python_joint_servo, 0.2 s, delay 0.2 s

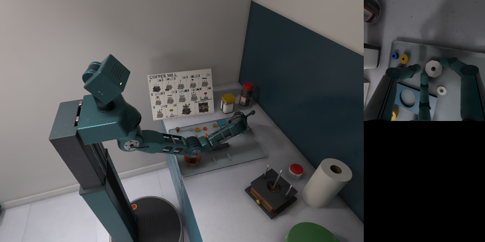R joints -7 50 61 55 -71 113, 709 207 26, 32 36 -88, -26 -86 -45, 34, tips 0 -18 153, 41 23 153, -9 5 152. Torso joints 592. Base. Camera 191 -666 991, 13 72 -68, 98 -21 -4
arm.servo_j([-0.116, 0.875, 1.066, 0.964, -1.234, 1.973])
arm.gripper.move(0.034)
arm.move_thumb(0.000, -0.018, 0.153)
arm.move_index(0.041, 0.023, 0.153)
arm.move_middle(-0.009, 0.005, 0.152)
torso.move(0.592)
base.move(0.000, 0.000, 0.000)

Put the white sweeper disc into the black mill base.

arm.servo_j([-0.117, 0.896, 1.112, 0.947, -1.272, 2.034])
arm.gripper.move(0.039)
arm.move_index(0.048, 0.028, 0.153)
arm.move_middle(-0.010, 0.006, 0.152)
